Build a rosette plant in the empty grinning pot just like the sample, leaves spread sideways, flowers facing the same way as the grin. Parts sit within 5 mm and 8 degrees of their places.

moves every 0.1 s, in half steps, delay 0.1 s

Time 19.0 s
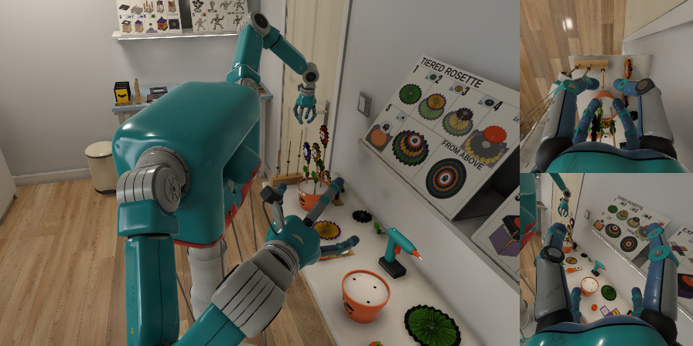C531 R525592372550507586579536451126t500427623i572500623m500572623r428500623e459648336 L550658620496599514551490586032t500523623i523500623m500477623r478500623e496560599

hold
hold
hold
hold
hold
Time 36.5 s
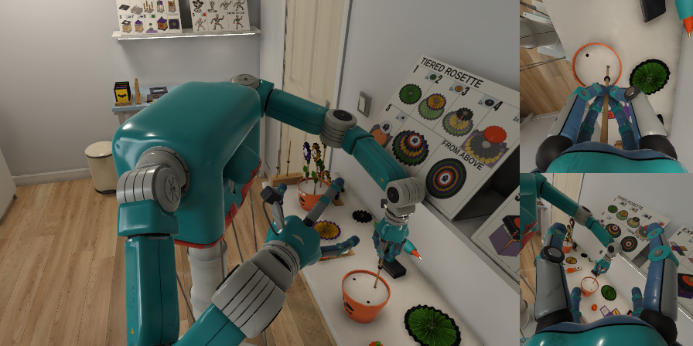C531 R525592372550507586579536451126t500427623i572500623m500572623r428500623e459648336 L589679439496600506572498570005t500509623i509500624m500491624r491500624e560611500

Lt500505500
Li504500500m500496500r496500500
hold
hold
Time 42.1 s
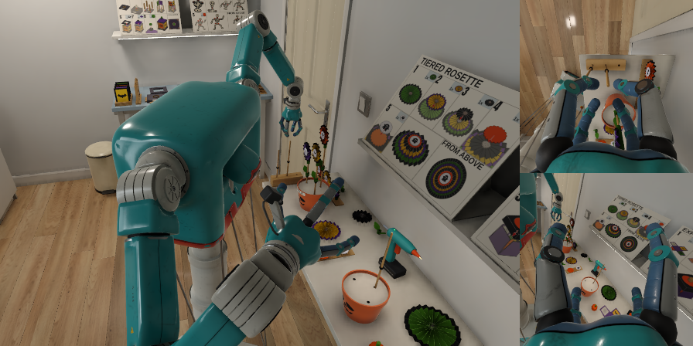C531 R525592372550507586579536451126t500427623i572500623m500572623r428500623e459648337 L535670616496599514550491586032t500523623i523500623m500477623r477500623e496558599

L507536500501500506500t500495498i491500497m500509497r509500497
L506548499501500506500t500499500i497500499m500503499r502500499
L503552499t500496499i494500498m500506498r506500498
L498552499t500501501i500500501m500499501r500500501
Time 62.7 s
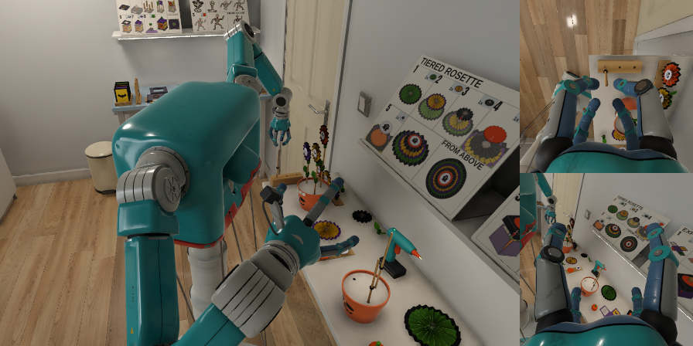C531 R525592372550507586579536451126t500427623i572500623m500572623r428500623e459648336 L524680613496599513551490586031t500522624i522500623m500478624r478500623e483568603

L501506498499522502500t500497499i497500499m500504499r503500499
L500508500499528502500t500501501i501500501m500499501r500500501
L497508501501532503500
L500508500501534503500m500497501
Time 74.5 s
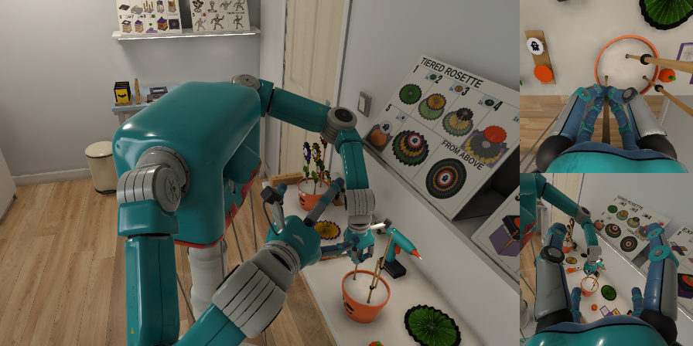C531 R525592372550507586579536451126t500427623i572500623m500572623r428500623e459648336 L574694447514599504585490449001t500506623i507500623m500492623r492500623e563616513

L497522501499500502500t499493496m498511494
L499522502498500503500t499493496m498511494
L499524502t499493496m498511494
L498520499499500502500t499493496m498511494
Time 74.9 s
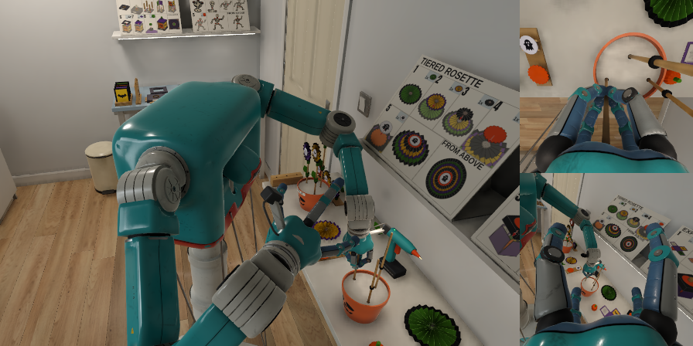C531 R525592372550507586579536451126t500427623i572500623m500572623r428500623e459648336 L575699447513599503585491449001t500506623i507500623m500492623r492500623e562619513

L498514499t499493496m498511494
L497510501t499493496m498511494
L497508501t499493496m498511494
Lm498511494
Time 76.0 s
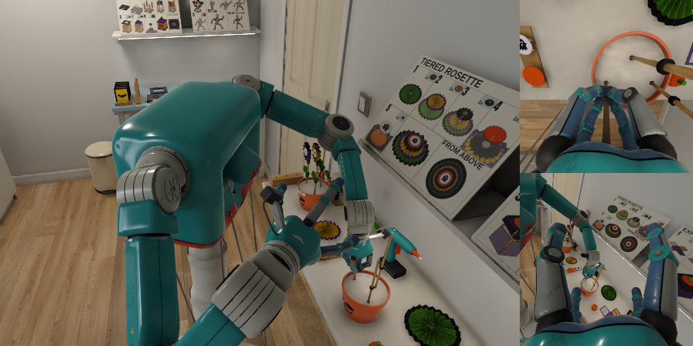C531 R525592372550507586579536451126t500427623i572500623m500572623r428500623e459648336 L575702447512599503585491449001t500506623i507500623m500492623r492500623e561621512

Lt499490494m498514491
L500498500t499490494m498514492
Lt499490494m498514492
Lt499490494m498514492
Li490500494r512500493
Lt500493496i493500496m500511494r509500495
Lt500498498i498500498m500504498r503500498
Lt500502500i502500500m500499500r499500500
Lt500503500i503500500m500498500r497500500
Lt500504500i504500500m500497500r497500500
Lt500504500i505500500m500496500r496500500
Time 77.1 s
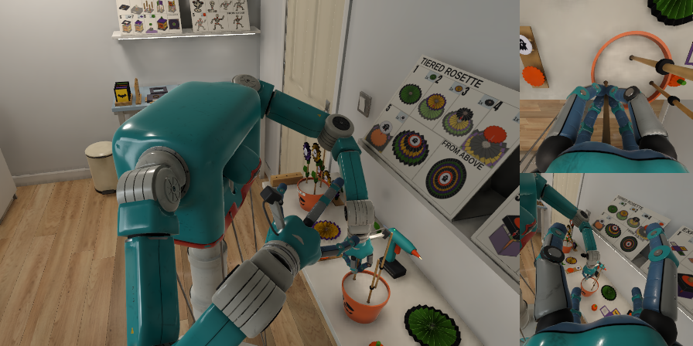C531 R525592372550507586579536451126t500427623i572500623m500572623r428500623e459648336 L575702447512599503585491449006t500509623i509500623m500490623r490500623e561621512

Lt500505500i505500500m500495500r495500500
L499498502t500504500m500497500
Lt500502500r498500500
hold
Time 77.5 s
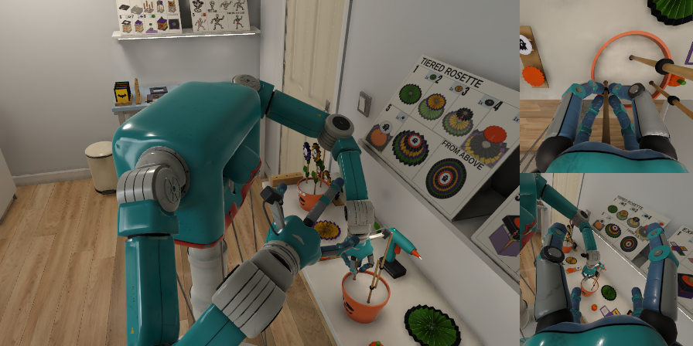C531 R525592372550507586579536451126t500427623i572500623m500572623r428500623e459648336 L575702447512599503585491449015t500514623i514500623m500486623r485500623e561621512

hold
hold
L497484501
L497466501
L497446501
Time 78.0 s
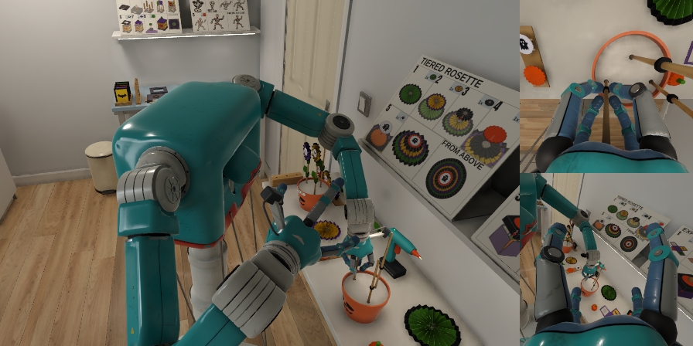C531 R525592372550507586579536451126t500427623i572500623m500572623r428500623e459648336 L575698447512599503585491449015t500515623i515500623m500486623r485500623e562619513

L497432501
L497424501
L493426500
L471450493
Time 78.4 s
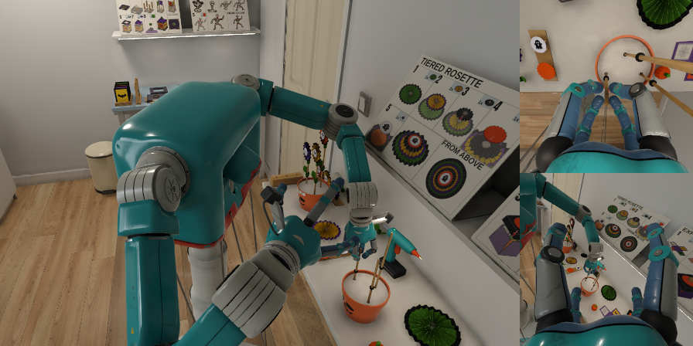C531 R525592372550507586579536451126t500427623i572500623m500572623r428500623e459648336 L574684447512599503585491449015t500514623i515500623m500486623r485500623e565611515

L454474487
L451492488
L467496493
L483498496
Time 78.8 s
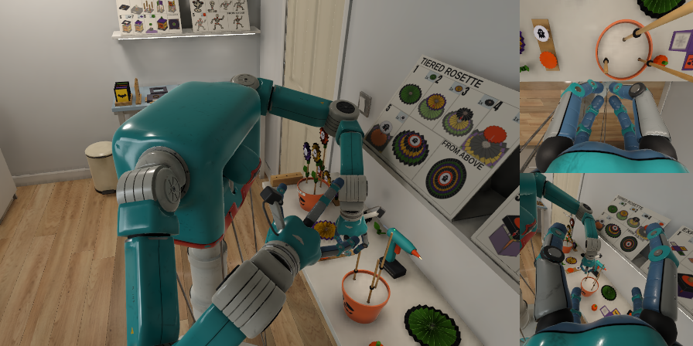C531 R525592372550507586579536451126t500427623i572500623m500572623r428500623e459648336 L566681445512599503585491449015t500514623i515500623m500486623r485500623e565610514

hold
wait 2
Lt500501500m500499500r499500500
Lt500508503i511500504m500491503r488500504
Lt500527506i533500506m500473506r461500505
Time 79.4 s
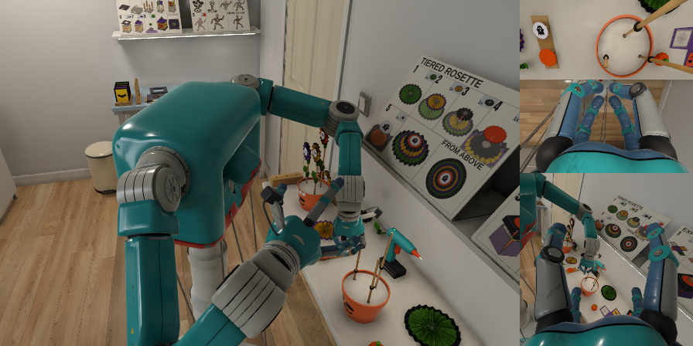C531 R525592372550507586579536451126t500427623i572500623m500572623r428500623e459648336 L565681444512599503585491449019t500517624i517500624m500484624r483500624e564610513

Lt500544503i563500496m500454503r434500494
Lt500544498i563500487m500452497r435500485
Lt500531495m500465494r457500484
Lt500518495i522500488r480500488
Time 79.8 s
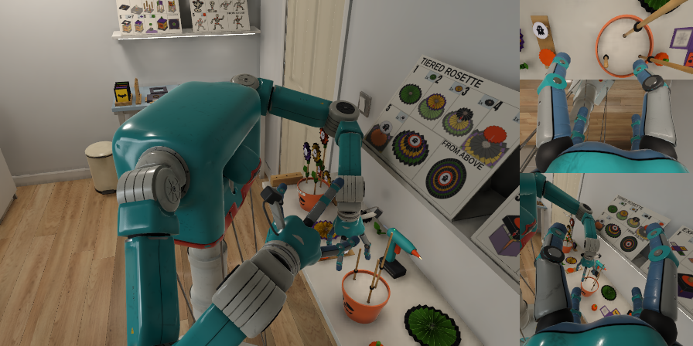C531 R525592372550507586579536451126t500427623i572500623m500572623r428500623e459648336 L565681444512599503585491449117t500565626i581500619m500435626r414500617e564610513

Lt500508497i511500493
Li509500493r494500495
Li507500495r495500496
Le496526507
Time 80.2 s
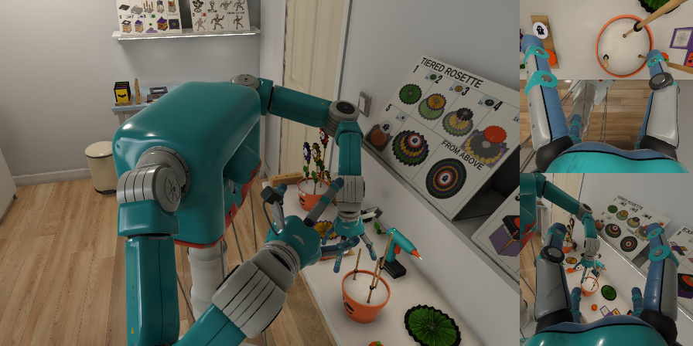C531 R525592372550507586579536451126t500427623i572500623m500572623r428500623e459648336 L565681444512599503585491449126t500573623i594500611m500427623r406500611e564610513

L497498501e491550511
Le486560510
Lt500499500e483562508
Le478562505
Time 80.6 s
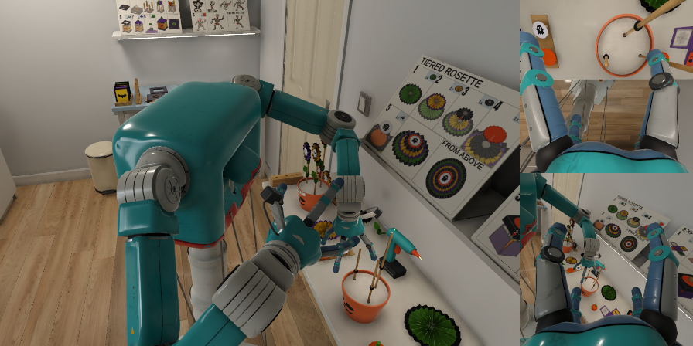C531 R525592372550507586579536451126t500427623i572500623m500572623r428500623e459648336 L565681444512599503585491449126t500573623i596500609m500427623r404500609e563618515

Le482546503
hold
hold
hold
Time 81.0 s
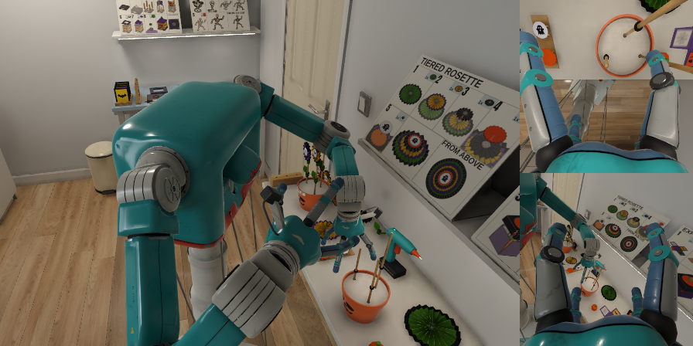C531 R525592372550507586579536451126t500427623i572500623m500572623r428500623e459648336 L565681444512599503585491449126t500572623i596500609m500427623r404500609e560627515

L495500504500508500500t500495500m500505500
L491502511500516500500t500487500m500512500
L485508519498524499500t500488500m500511500
L484510525498530496500t500490500m500510499
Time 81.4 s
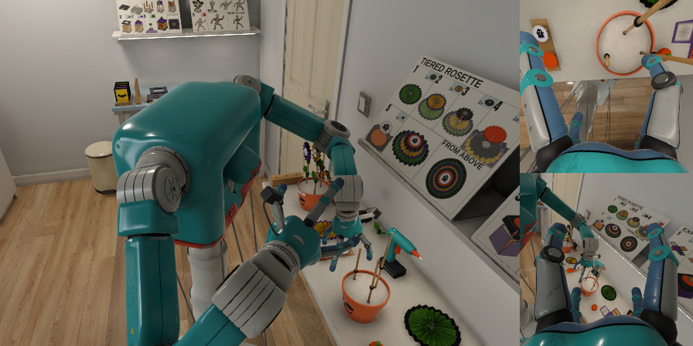C531 R525592372550507586579536451126t500427623i572500623m500572623r428500623e459648336 L563682446513599501580491440110t500561623i596500609m500438624r404500609e560628518

L486512534498536496500t500494500m500510499
L486512541498536496500t500495500m500511500
L487514546500536496500t500496500m500512500
L492514550505536496500t500495500m500512500
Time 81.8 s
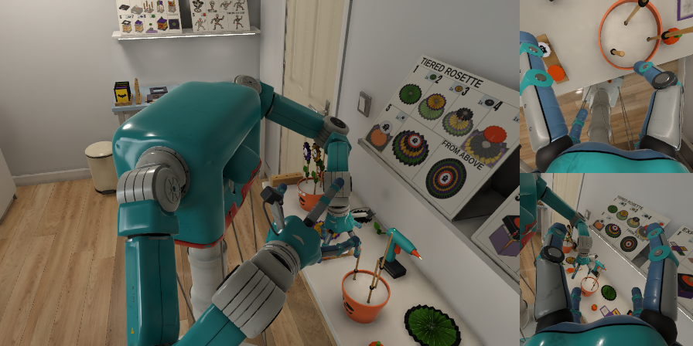C531 R525592372550507586579536451126t500427623i572500623m500572623r428500623e459648336 L560685455515599496560488421091t500554623i596500609m500450623r404500609e561628528

L495514552505536496500t500493500m500512500
L498516556507534497500t500492500m500512500
L501516558508534495500t500492500m500512500
L506514561508534495500t500492500m500512500
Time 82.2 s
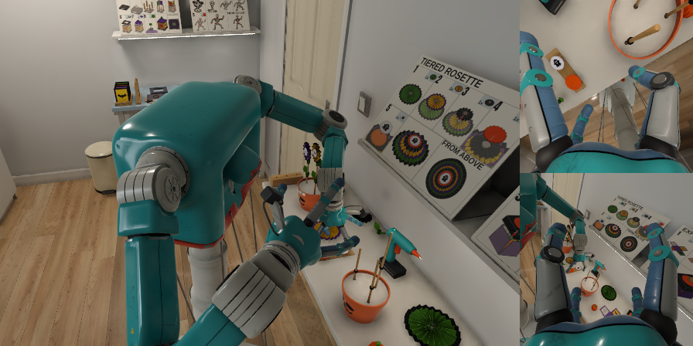C531 R525592372550507586579536451126t500427623i572500623m500572623r428500623e459648336 L560689466518598497538490408068t500545623i596500609m500464623r404500609e561626539

L508514562509534497500t500490500m500512500
L511514561512534496500t500488500m500511500
L512514562512534496500t500488500m500505500
L517512563512534496500t500488500m500505500
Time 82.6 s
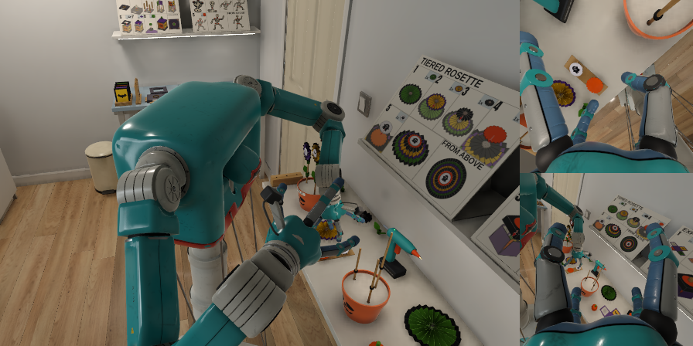C531 R525592372550507586579536451126t500427623i572500623m500572623r428500623e459648336 L563693479520598499513497401043t500532623i596500609m500476623r404500609e561622550

L519514562512534496500t500497499m500503499
L521514561512534496500t500496498i498500502m500510497r501500501
L522514562514534497500t500497500i500500499m500501500r500500499
L525514561515532495500t500496500i499500501m500504499r501500500
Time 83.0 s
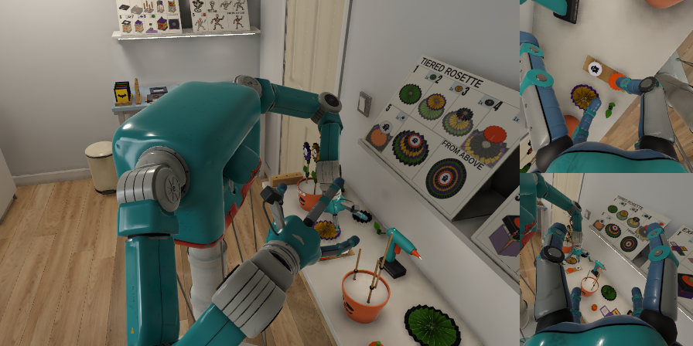C531 R525592372550507586579536451126t500427623i572500623m500572623r428500623e459648336 L567696493523597503487506401030t500525622i596500609m500482622r405500609e559618559

L527514558515532495500t500493498i498500502m500507497r502500502
L530514557514534497500t500499501i502500498m500498501r498500498
L531512555514534497500t500499500i502500498m500501500r497500497
L532512554514532497500t500500501m500494502
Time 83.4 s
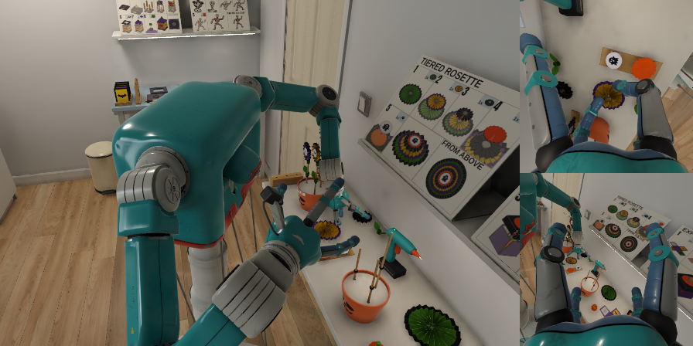C531 R525592372550507586579536451126t500427623i572500623m500572623r428500623e459648336 L573699504526596506466515407024t500521622i594500610m500484622r407500612e558615564

L536514552513532499500i503500498r497500497
L535514549513534499500
L536514547513534499500i502500498
L539514544513534499500
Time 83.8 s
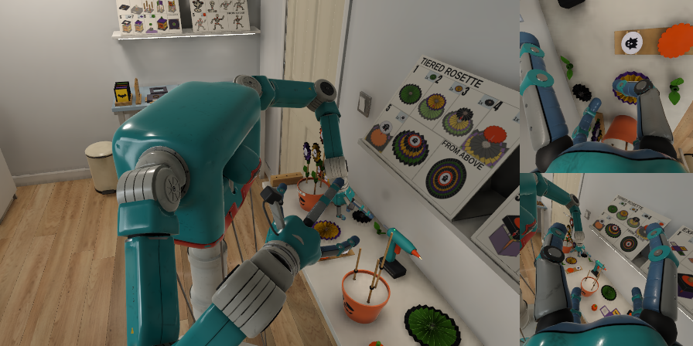C531 R525592372550507586579536451126t500427623i572500623m500572623r428500623e459648336 L582703516530595509442525422028t500521623i596500609m500479623r408500612e556610570

L541514540512534500500
L541514536512534500500
L541514533512534503500
L540514530512534503500
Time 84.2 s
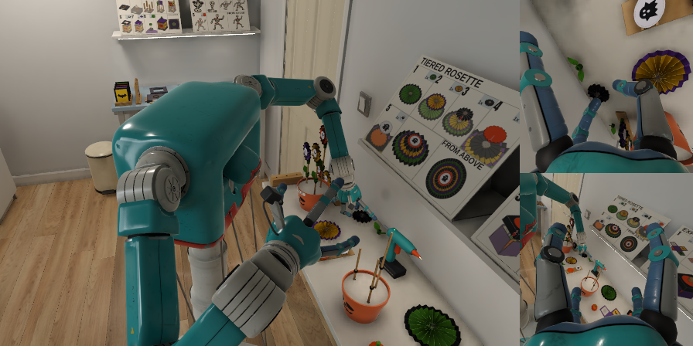C531 R525592372550507586579536451126t500427623i572500623m500572623r428500623e459648336 L590706523532594509427531439028t500521623i596500608m500479623r408500612e556609571

L540516526509534504500e509494487
L541516521509534504500
L542514515508534505500
L541516510510534506500
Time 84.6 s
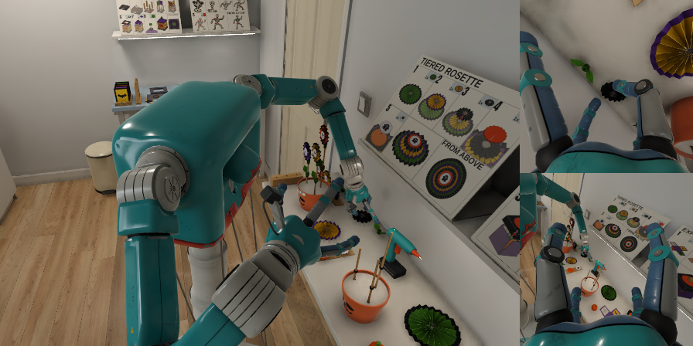C531 R525592372550507586579536451126t500427623i572500623m500572623r428500623e459648337 L600711528530595508412531465028t500521623i596500608m500479623r408500612e558608567

L542516508509534508500
L541516503506536509500
L540514497506536509500
L536514492506534509500
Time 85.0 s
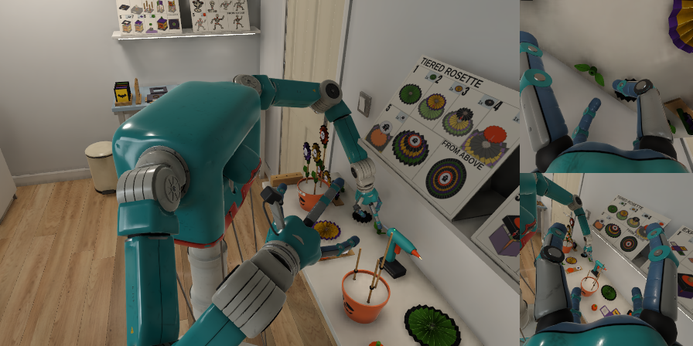C531 R525592372550507586579536451126t500427623i572500623m500572623r428500623e459648337 L608715529527596506405527488028t500521623i596500608m500479623r408500612e560609562

L534514488506532509500
L528514487506530509500
L519510489505522508500
L510506492504516505500
